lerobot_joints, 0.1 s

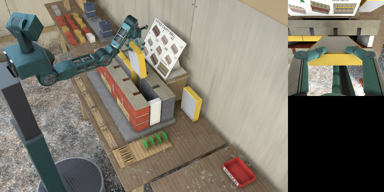R joints 5 81 58 31 -104 141, 693 -2 1270, 11 -3 -99, -66 -75 -5, 60, tips 0 -39 152, 34 19 153, -33 19 153. Torso joints 711. Base. Camera -222 -1209 2245, 46 57 -68, 78 -63 0
{"j1.pos": 5.2, "j2.pos": 80.5, "j3.pos": 57.9, "j4.pos": 31.3, "j5.pos": -103.5, "j6.pos": 141.1, "grip.pos": 41, "thumb_x.pos": 0.0, "thumb_y.pos": -38.5, "thumb_z.pos": 152.4, "index_x.pos": 33.5, "index_y.pos": 19.4, "index_z.pos": 153.0, "middle_x.pos": -32.8, "middle_y.pos": 19.0, "middle_z.pos": 153.3, "t1.pos": 710.6, "forward.pos": 0.0, "left.pos": 0.0, "turn_left.pos": 0.0}

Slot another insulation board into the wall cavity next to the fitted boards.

{"j1.pos": 4.7, "j2.pos": 78.6, "j3.pos": 59.8, "j4.pos": 31.1, "j5.pos": -103.4, "j6.pos": 141.4, "grip.pos": 31, "thumb_x.pos": 0.0, "thumb_y.pos": -30.3, "thumb_z.pos": 150.5, "index_x.pos": 22.7, "index_y.pos": 13.0, "index_z.pos": 150.2, "middle_x.pos": -13.7, "middle_y.pos": 7.7, "middle_z.pos": 146.9, "t1.pos": 710.7, "forward.pos": 0.0, "left.pos": 0.0, "turn_left.pos": 0.0}
